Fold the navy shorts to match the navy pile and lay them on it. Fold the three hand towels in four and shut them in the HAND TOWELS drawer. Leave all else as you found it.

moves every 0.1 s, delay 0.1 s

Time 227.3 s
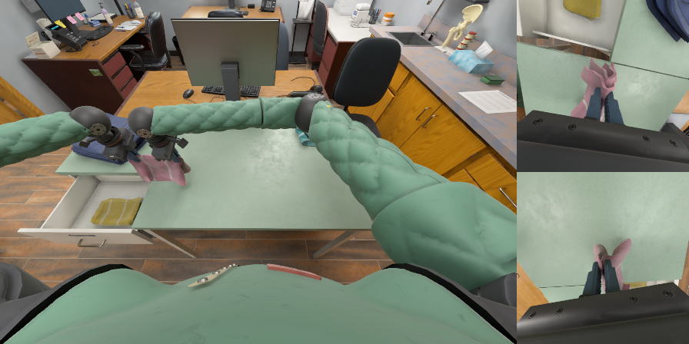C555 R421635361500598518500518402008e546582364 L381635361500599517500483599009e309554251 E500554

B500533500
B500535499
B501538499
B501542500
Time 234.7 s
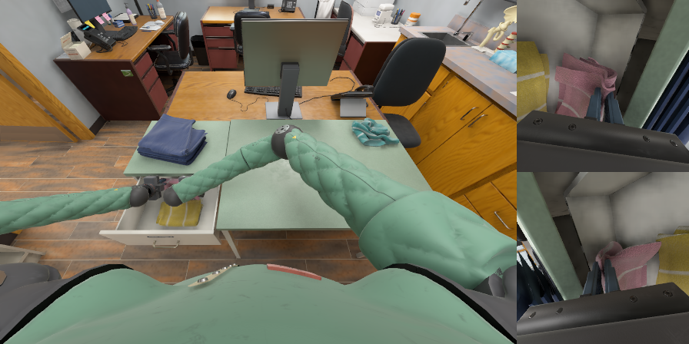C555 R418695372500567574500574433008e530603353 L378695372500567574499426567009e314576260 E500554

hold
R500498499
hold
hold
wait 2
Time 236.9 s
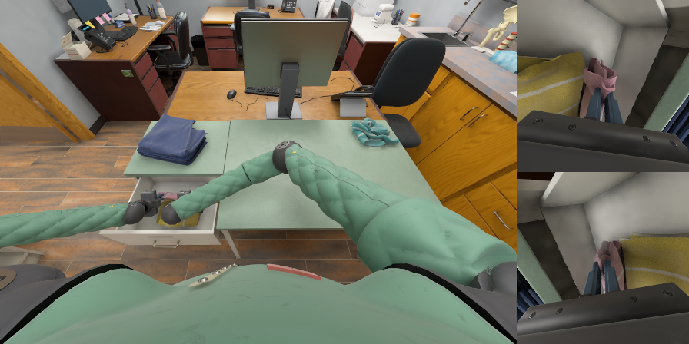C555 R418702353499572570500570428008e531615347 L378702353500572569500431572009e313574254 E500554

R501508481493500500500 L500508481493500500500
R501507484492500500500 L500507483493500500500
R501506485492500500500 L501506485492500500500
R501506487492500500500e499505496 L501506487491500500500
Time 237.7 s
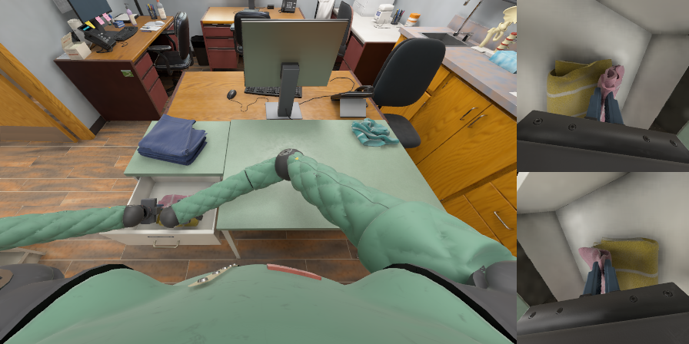C555 R418709341499585553500553415008e534622344 L378709341500585553500447585008e312572253 E500554

R501505489492500499500 L501505490491500501500
R501505490492500500500 L501505490491499500500
R501505490491500500500 L500505489492499500500
R501505490491500500500 L500504490492500500500
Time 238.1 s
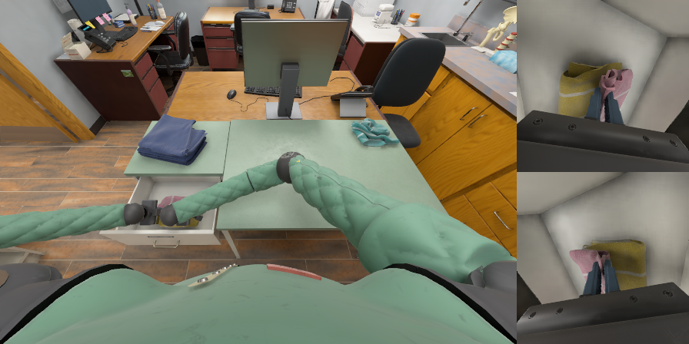C555 R418712337499590543501543410008e535624343 L378712337500591542499458591008e312572254 E500554

R501504490492500500500 L501504490492500500500
R501504491493500500500 L501504491492500500500
R501503493493500500500 L501503492493500500500
R501502495495500500500 L500502494495500501500
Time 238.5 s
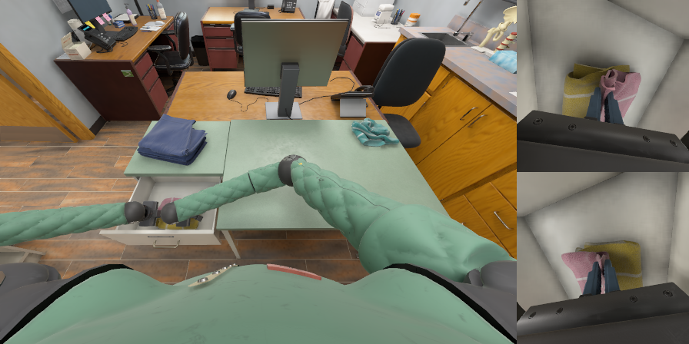C555 R418714334499594533501533406008e537627341 L378714333500595533499467595008e313572256 E500554

R502501496496500500500 L500501496496500501500
L501500497497500500500
hold
R501499499
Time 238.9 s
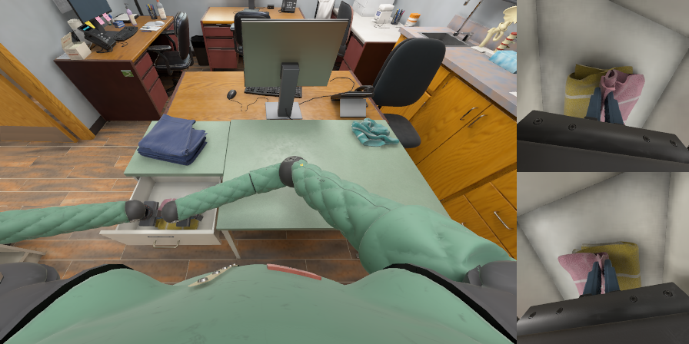C555 R418715333499596529501529404008e538628341 L378715332500596528499472596008e313572257 E500554

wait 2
R501499499499500500536 L500499499500500501536
hold
L501498499499500500500
L501498499
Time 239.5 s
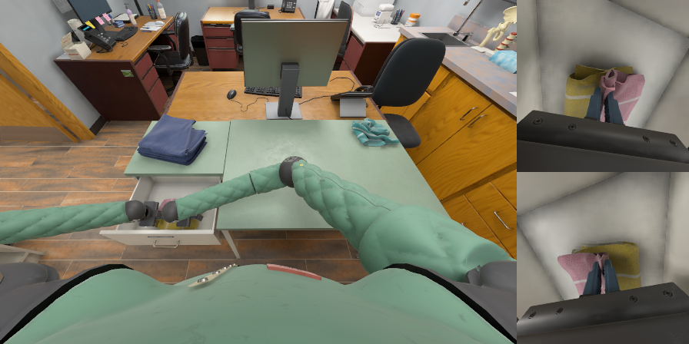C555 R418715333499596529501529404008e538628341 L378715332499596528499472596008e313573257 E500554

hold
hold
hold
hold
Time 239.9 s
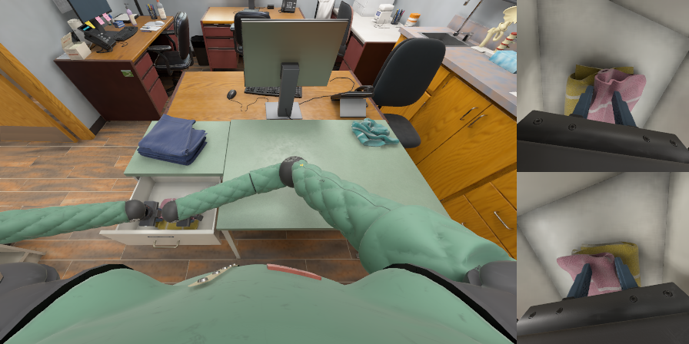C555 R418715333499596528501528404044e538628341 L378715332500596528499472596044e313572257 E500554

R500498499500500500540 L501498499500500500540
R500498499500500500540e494498501 L501498499500500500540
R501498499500500500523 L501499499500500500523
hold
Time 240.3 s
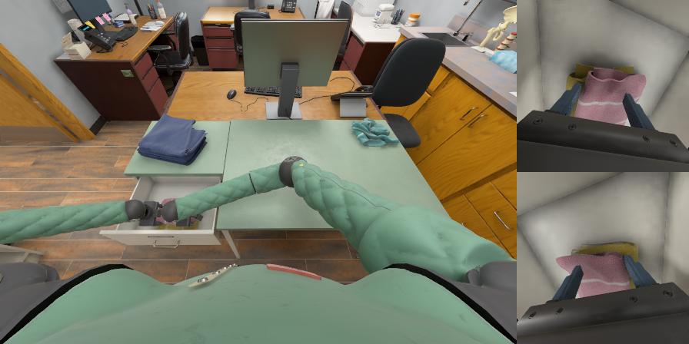C555 R418715332499596528501528404083e538628341 L378715332500596527499473596084e313572257 E500554

hold
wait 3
L500498499
hold
L499498499
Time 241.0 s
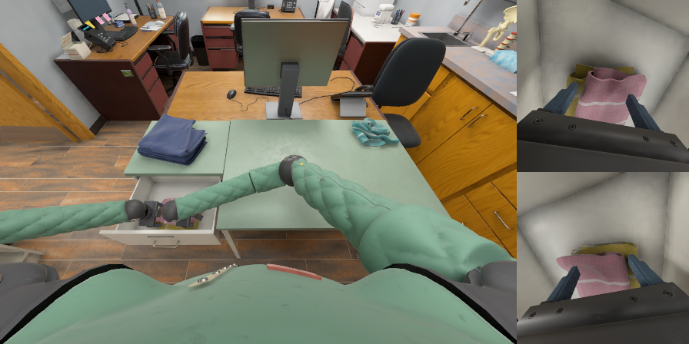C555 R418715332499596528501528404088e538627341 L378715332500596527499473596089e313572257 E500554

hold
hold
hold
R500490500 L501490500
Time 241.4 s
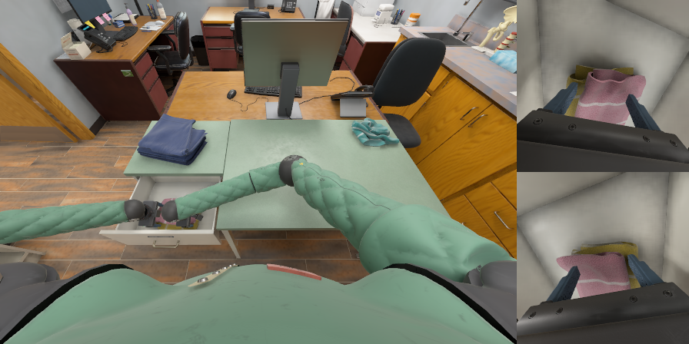C555 R418715333499596528501528404088e538627341 L377715332500596527499473596089e313572256 E500554

R500481501499500500500 L502481500
R500471502498500500500 L502471501499500501500
R501464502498500500496 L502464503498500501496
R501458503497501499500e499483511 L502458505497500500500
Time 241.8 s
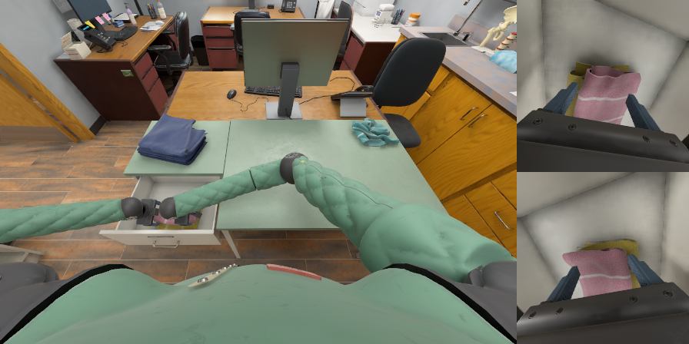C555 R418709333499596527501527404088e539625343 L378708332499596527499473596089e312569254 E500554

R501456505497501499490e499481512 L503457505497500500490
R502456507496500500500e502481512 L503457506497500500500
R504456508496500500490 L503456508496500500491
R507455509496500500500 L503455509495500500500
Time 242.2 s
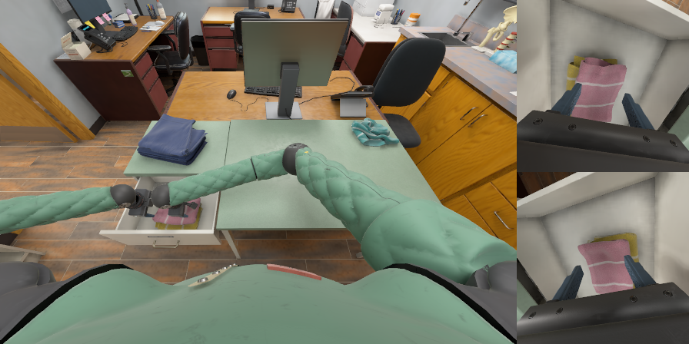C555 R418691335500597522501522403075e540617349 L378691335499597523499477597075e310562249 E500554

R509456510496500500493 L504456510496500500493
R509460510496500500500 L503460510497500500500
R509466509497500500497 L503466509497500500497
R507475507498500500500 L502474507497500500500
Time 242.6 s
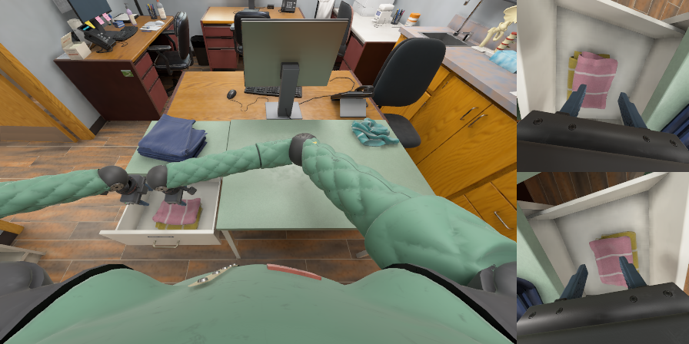C555 R421674340500599516501516401058e545611353 L379674339499599517499483599059e309557246 E500554

R506482505 L502482505
R503490502499500500500 L501490503
R501496500
hold
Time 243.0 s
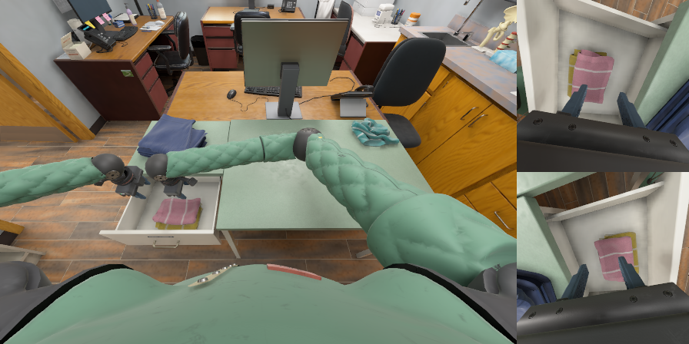C555 R423666342500599514501514401055e548607355 L380666342500599514499486599056e309556245 E500554

R501498499
L501498499
hold
L502498499
hold
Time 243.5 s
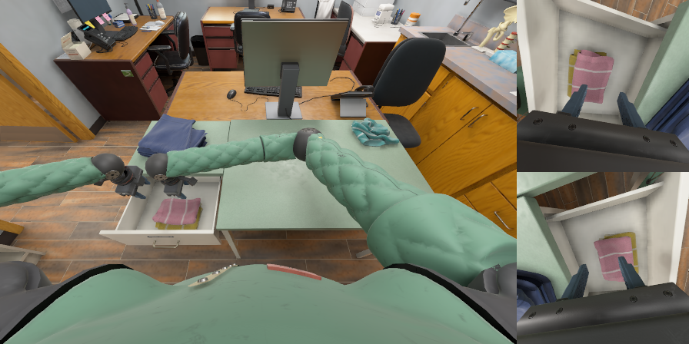C555 R423666342500599514501514401055e548607355 L380666342499599514499486599056e309556245 E500554

hold
hold
R505489503500500500497e500493503 L505489503499500500497
R510479507499500500500e505488506 L509479507498500500492
R516467512498500500500e512484509 L515467512498500500500
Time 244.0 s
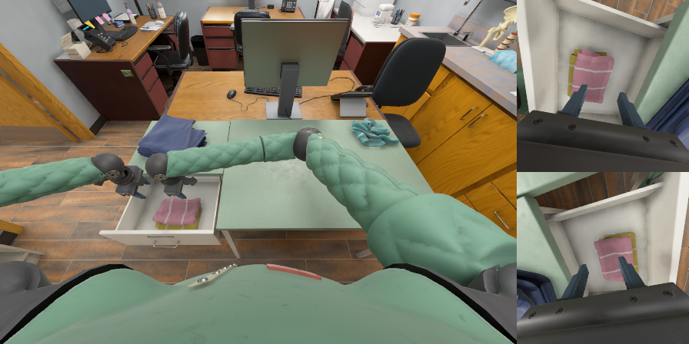C555 R424665343500599514501514401055e548607356 L380665342499599514499486599056e309556246 E500554

R520462514497500500490e516484509 L519461514498500500493
R524458517497500500500e520481510 L523458517497501500500
R528460519497500500497 L525460519497501500496e505503531
R531466520497500500500 L528467520497500500500
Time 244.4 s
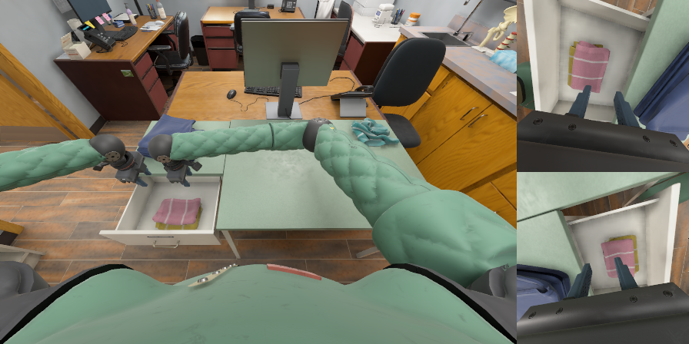C555 R431651349500599510501510401042e556599360 L387651348500599510499490599043e310556251 E500554

R532475519 L530474521497500500500
R535482520498500499500 L532481520
R538485521 L534484521499500500500
R541486521499500500500 L537486520499500500500
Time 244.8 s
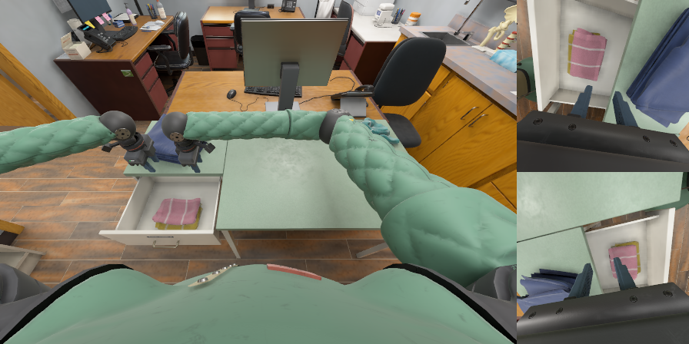C555 R444639357500600507501507400039e570593362 L398639357500600506500494600039e312558265 E500554

R543487521499500500500 L539487521498500500500
R545488521498500500500 L541488521
R548488521 L543489522e522507550
R548490521 L543490521499500500500
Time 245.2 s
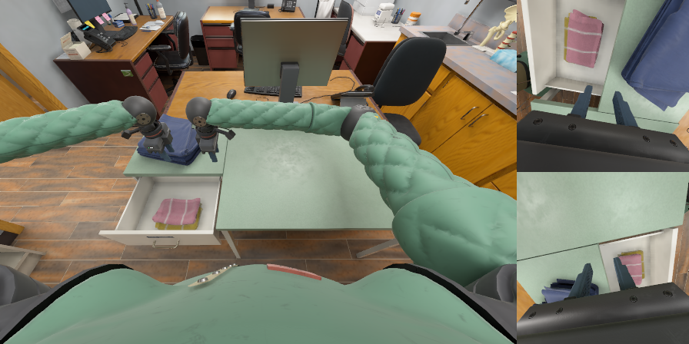C555 R461634367500600505501505400039e587590361 L414634366500600504500496600039e319562284 E500554

R549490521499500500500 L544490521
R551491522e542491490 L547491521499500500500
R551492522499500500500e541489489 L547492521499500500500
R552493522499500500500 L547493521499500500500
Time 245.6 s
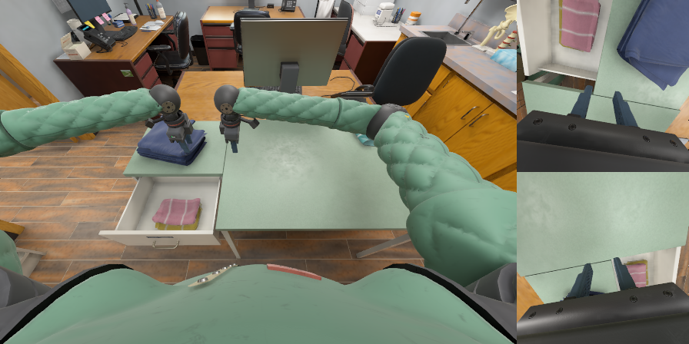C555 R481631376500600503501503400039e606586357 L432631376500600503500497600039e328565303 E500554

R552494521 L547494522
R552495521499500499500 L548495522499500500500
R550496521499500499500 L547495521e539505542
R550497521499500500500 L546496521499500500500e540504540
